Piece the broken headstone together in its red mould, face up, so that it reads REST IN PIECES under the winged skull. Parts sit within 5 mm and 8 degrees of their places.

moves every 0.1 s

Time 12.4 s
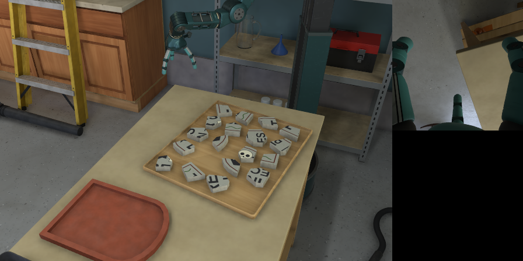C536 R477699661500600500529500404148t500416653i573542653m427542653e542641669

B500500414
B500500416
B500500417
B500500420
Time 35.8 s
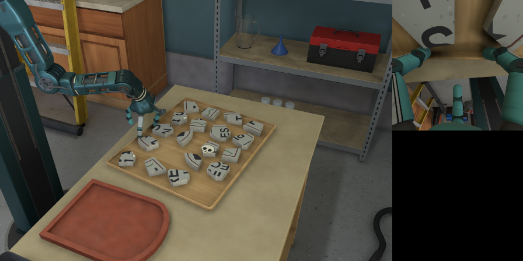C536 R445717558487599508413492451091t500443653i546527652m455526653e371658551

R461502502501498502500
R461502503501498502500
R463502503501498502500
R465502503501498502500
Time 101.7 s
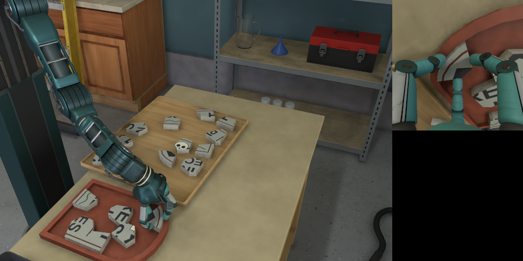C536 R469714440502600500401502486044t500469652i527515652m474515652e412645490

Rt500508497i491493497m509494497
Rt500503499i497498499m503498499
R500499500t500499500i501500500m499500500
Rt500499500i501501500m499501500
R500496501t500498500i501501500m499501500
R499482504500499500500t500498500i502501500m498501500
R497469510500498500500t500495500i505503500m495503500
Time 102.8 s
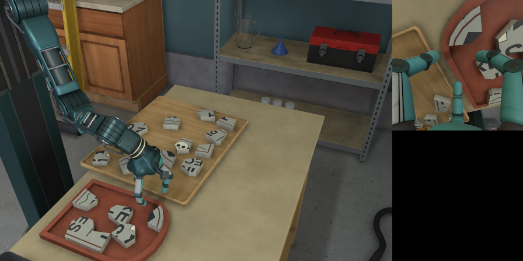C536 R464700456502600499403502477069t500457652i537522652m463521652e405658503

R476499568501488502500
R474501569501486501500
R473502568501485501500
R472501568501484501500
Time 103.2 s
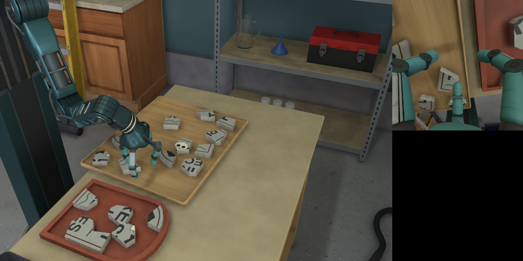C536 R453700485501600499409500459071t500456652i538522652m462522652e395670521

R471501568501483501500
R470501567501481500500
R470502566501479500500
R469502564501477501500
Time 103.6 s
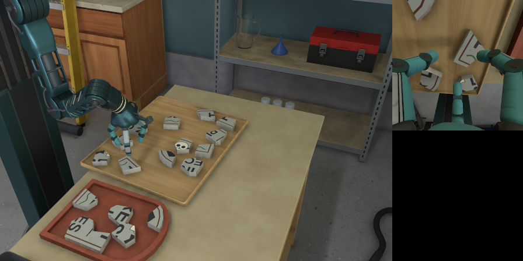C536 R441700512501600499423500436072t500456652i538522652m462522652e381675537

R471506557501477501500
R475512549501479501500
R482516536501483500500
R489518522501489500500
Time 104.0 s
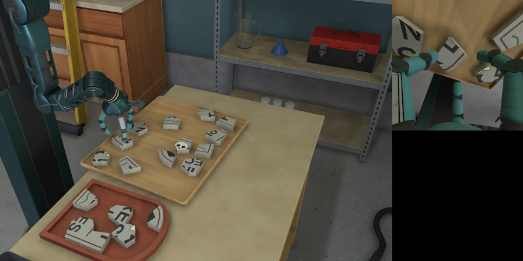C536 R430704533500600499445499417072t500456652i538522652m462522652e368675546

R495513510501495500500
R499506503
R501501500501500500500
hold
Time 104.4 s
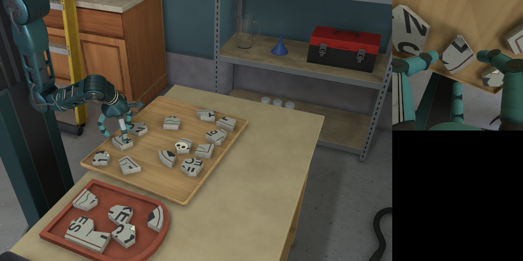C536 R429707535500600500449500414072t500456652i538522652m462522652e365675547

R500500500
R500505499
R500511499
R500514499
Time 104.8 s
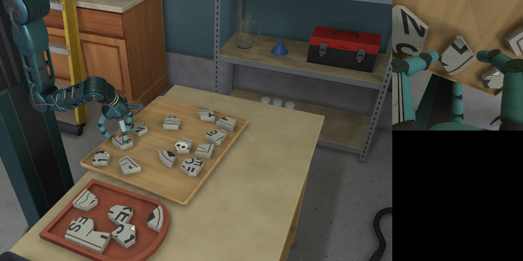C536 R429709535500600500449500414072t500456652i538522652m462522652e364675547

R500514500
R500512500
R500509500
R500505500
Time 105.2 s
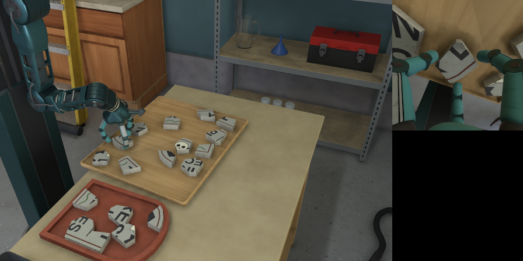C536 R429714535500600500449500414072t500456652i538522652m462522652e363675548

hold
hold
Rt500501500i499500500m501500500
Rt500505500i496498500m504498500
hold
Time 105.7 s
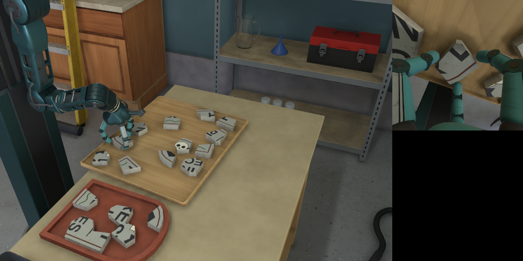C536 R429715535500600500449500414067t500459652i536521652m463521652e363675548

Rt500505500i496498500m504498500
Rt500505500i496498500m504498500
Rt500505500i496498500m504498500
Rt500499500i496498500m499500500
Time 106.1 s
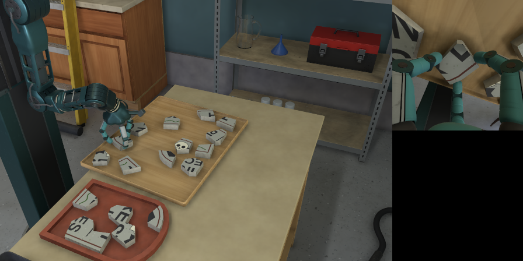C536 R429715535500600500449500414060t500463653i533519653m466520653e363675548

Rt500504499i496498499m505497499
Rt500508497i491495497m510494497
Rt500513496i487492495m515491495
Rm514492496
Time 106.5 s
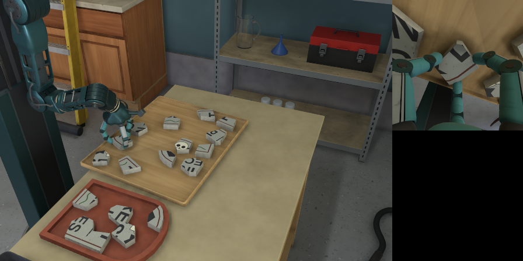C536 R429715535500600500449500414057t500463652i531518652m467519652e363675548

R500487500500499500500i488493496
R501470498500498500500
R517464490500495495500
R538469481500491488500
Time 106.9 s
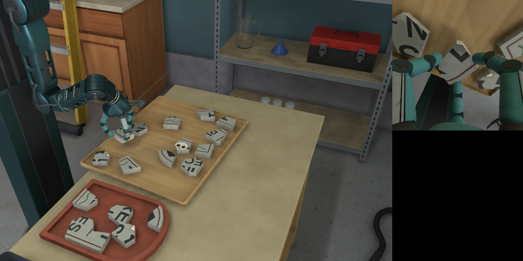C536 R434704533506600500453503412057t500463652i531518652m467519652e368675545

R554476473499487483500
R559482469497485481500
R559486466493482481500
R558489463489481482500
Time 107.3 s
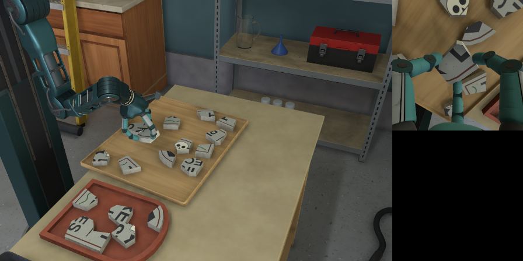C536 R459697519532595498477506403057t500463652i531518652m467519652e385674535

R555491459483479484500
R552492454477478485500i489493497m512491496
R546493449470476487500i489493497m512491496
R539494445464474490500i489493497m512491496
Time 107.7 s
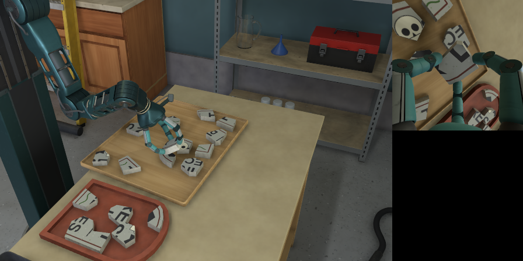C536 R481693499553583481508473404057t500463652i531518652m467519652e400669526

R528494445460471496500i489493497m512491496
R517495447458469502500i489493496m512491496
R507497452459468508500i489493496m512491496
R499499457462468514500i489493496m512491496
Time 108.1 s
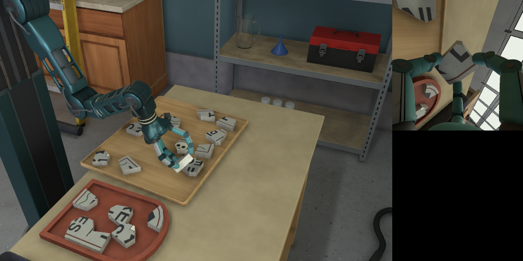C536 R488691477563569464547430447057t500463652i531518652m467519652e407665521

R492500462465467521500i489493497m512491496
R486501467469467526500i489493497m512490496
R480503473475467531500i489493497m512490496
R475505479480467535500i489492497m512490496
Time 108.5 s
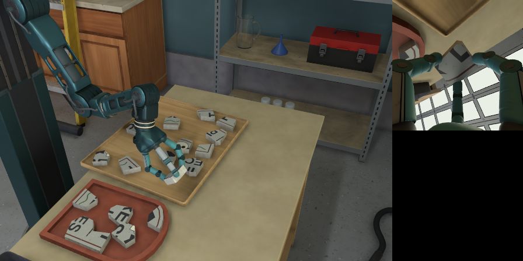C536 R481692464553577465584446507057t500463652i531518652m468519652e412662518

R470507486488466537500i489492496m512490496
R467509494495466538500i489492496m512490496
R464512502503465538500i489492496m512490496
R463514509511464535500i489492496m511490496
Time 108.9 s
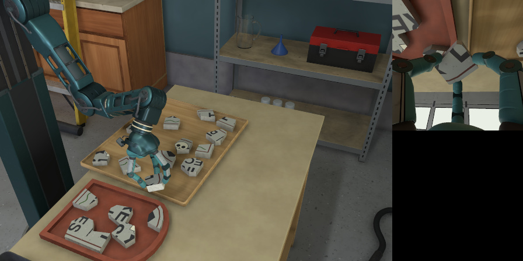C536 R467697463520596482584492553057t500463652i531518652m468519652e416659516

R470513504513463528500i489492496m511490496
R482512493511459519500i490492496m511490496
R495510482506459510500i490492496m511489496
R503509476502462504500i490492497m511489496
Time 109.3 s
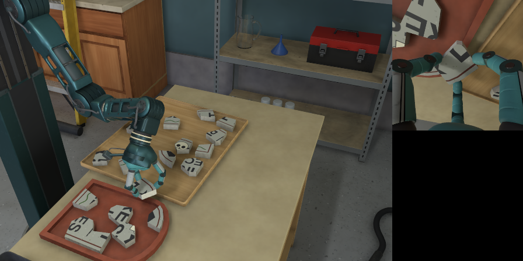C536 R460702459500600501543500590057t500463652i531518652m467519652e415658513

R506511478500470500500i490492497m511489496
R505515484499479499500i490492497m511489496
R503513492499489499500i490492497m511489496
Ri490492497m511489496
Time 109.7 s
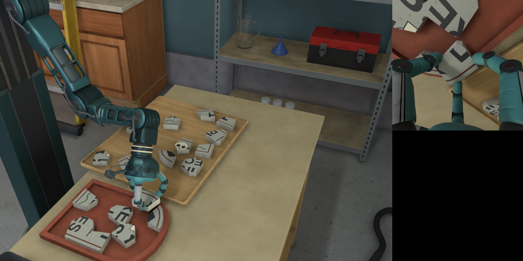C536 R462707454500600500518500598057t500463652i531518652m468519652e414658511

R500500500i490492497m511489496
Ri490492497m511489496
R500500500500500500500t500512497i490492497m511489496
R499501500500499500500i490492497m511489496
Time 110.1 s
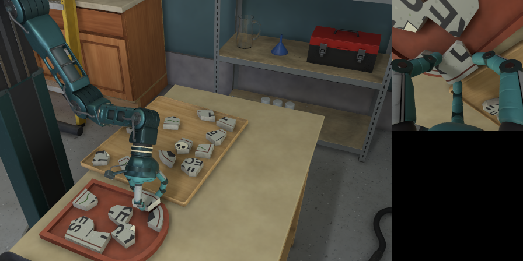C536 R462707454500600500518500598057t500463652i531518652m467519652e413658511

R499503499499498500500i490492497m511489496
R499504499499498500500i490492497m511489496
R499505500i490492497m511489496
R500506500i490492497m511489496
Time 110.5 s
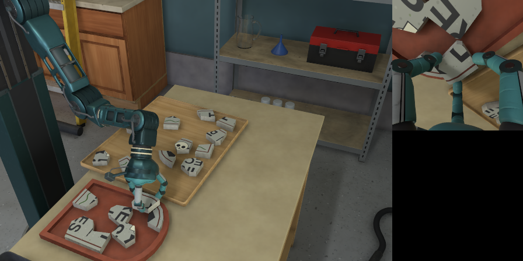C536 R461709453500600499516501599057t500463652i531518652m468519652e413659512

R500508500i490492497m511489496
R500509500i490492497m511489496
R499510500i490492497m511488496
R500508500i490492497m511488496
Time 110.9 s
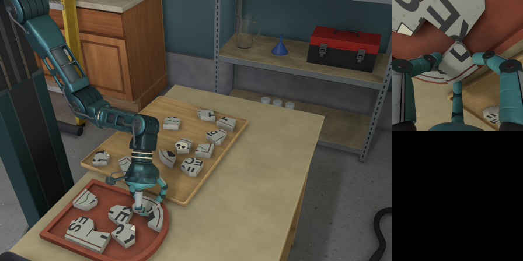C536 R461713453500600499516501599057t500463652i531518652m468519652e412659512

R500506500500499500500i491492497m511488496
R500503500i491492497m511488496
Ri491492497m511488496
Ri491492497m511488496
Ri491492497m511488496
Rt500511497i492493497m510490497
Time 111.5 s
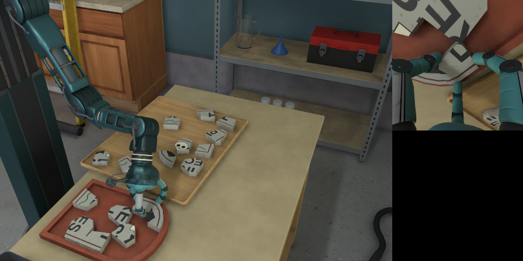C536 R461714453500600499515500599057t500463652i531518652m467519652e412659512

Rt500505499i496497499m504495499
R500499500t500499500i501500500m499500500
Rt500499500
R500498500t500499500i501501500m499501500
R501487502t500498500i502501500m498501500
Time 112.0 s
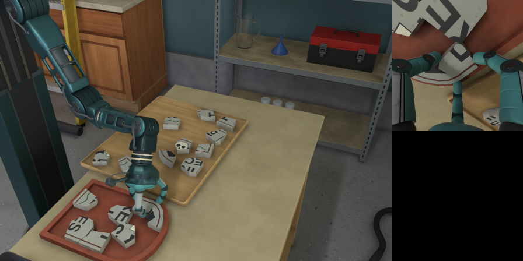C536 R461714453500600500515500599061t500461652i532519652m466520652e412659512

R503473504500498500500t500497500i503502500m497502500
R513468516500492500500t500497500i504502500
R525471531501484500500
R534481545501478500500t500499500i502501500
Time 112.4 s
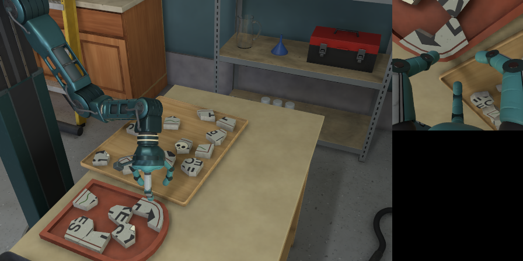C536 R468701462500600500499500600067t500458652i536521652m463521652e414659514

R538491551500475500500t500499500
R539498553500474500500
R539499554501474500500
R538500554501474500500
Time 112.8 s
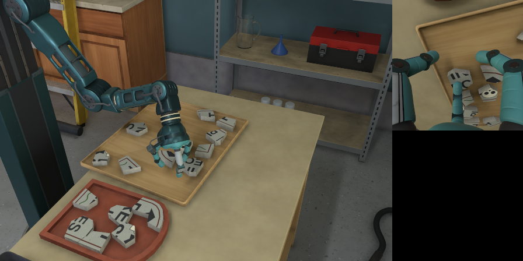C536 R485700485500600500462500593068t500457652i537521652m463521652e418660523

R537500555500475500500
R536500556500475500500
R535500556501475500500
R534500557501475499500
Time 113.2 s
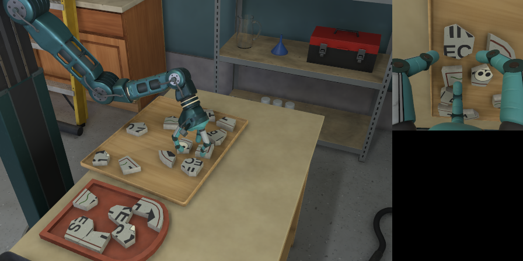C536 R500700508499600500432500573068t500457652i537521652m463521652e424658532

R533499557501476499500
R531501556501477499500
R530502555500478499500
R525507549500480500500
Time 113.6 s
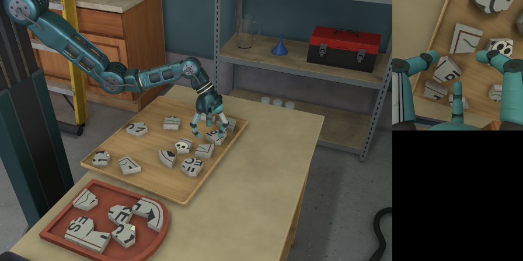C536 R513701531500600499411500546068t500457652i537521652m463521652e431653540

R521511542501483500500
R515514529501489499500
R509515517501494499500
R504511507500497499500
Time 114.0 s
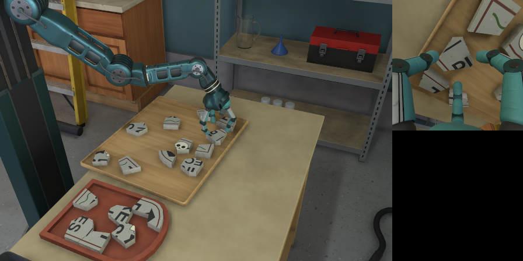C536 R518707542499600500405499533068t500457652i537521652m463521652e436648545

hold
hold
hold
R499507499t500501500i499500500
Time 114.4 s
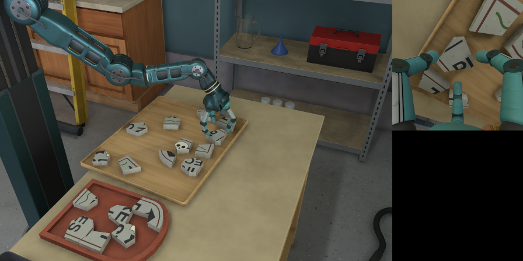C536 R518707542500600500405500532068t500457652i537521652m463521652e436648546

R500513499501501500500t500504499i495497499m505497499
R500516499t500501500i499500500m501499500
R500513499t500503500i496498500m504498500
R499511500t500499501i502501501m499501501
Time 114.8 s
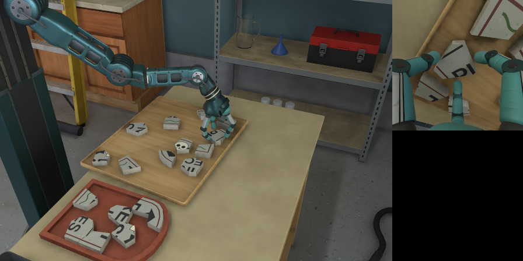C536 R518713542500600501406500533062t500460652i534519652m466520652e436648545

R500508500
hold
hold
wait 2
Rt500503500i497498500m502499500
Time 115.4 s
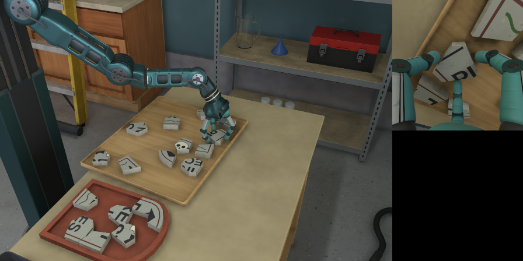C536 R518715542500600501406500533065t500459653i536521653m465520653e436647545

Rt500506500i495497500m504497500
hold
Rt500506500i495497500m504497500
Rt500506500i495497500m504497500
Rt500501500i499500500m504497500
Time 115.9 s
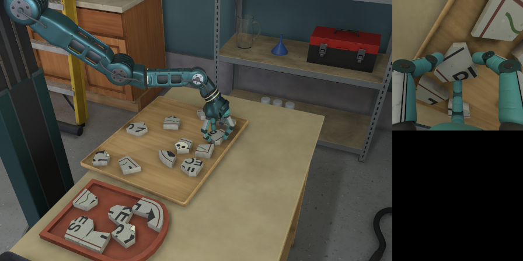C536 R518715542500600501406500533054t500465653i531518653m469518653e436647545

Rt500505498i494497498m505497498
Rt500509497i489494496m510494497
R500498500t500513496i484491494m514492495
R499483499500501500500
R498469497500505500500
